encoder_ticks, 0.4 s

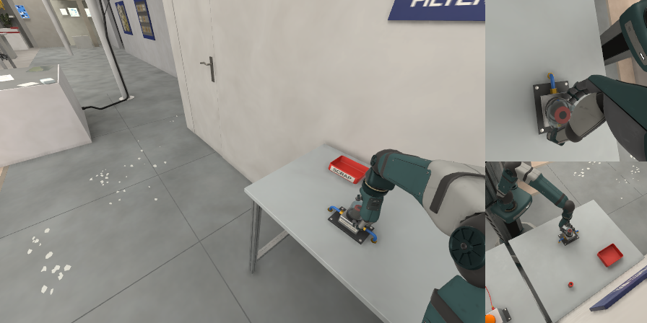R joints -8 21 95 64 171, 584 67 88, 57 18 -80, -76 -24 -60, 67, tips 15 6 124, 21 89 125, 4 87 125. Torso joints 510. Base. Camera 16 215 626, 69 39 -61, 49 -87 0
1954,2291,3129,2773,3989,67,15,6,124,21,89,125,4,87,125,510,0,0,2048

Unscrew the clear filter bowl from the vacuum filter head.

1965,2291,3129,2773,3841,50,15,18,124,21,80,125,4,83,124,511,0,0,2048
